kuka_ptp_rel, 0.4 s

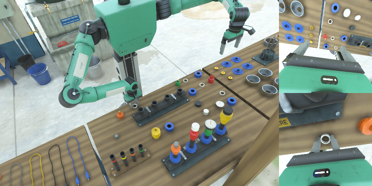R joints 68 39 -120 128 -133 70 -79, 315 -148 14, 0 0 -100, 1 -100 0, 35. L joints 111 78 -108 112 95 -91 33, 489 454 320, 0 0 -100, 0 -100 0, 110. Torso joints 773. Base. Camera 1093 -414 983, -64 26 -72, 48 87 -11

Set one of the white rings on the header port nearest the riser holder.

R: PTP_REL {A1 4.55, A2 0.98, A3 1.26, A4 3.44, A5 4.74, A6 1.74, A7 -0.37}
R: GRIP(31.8)
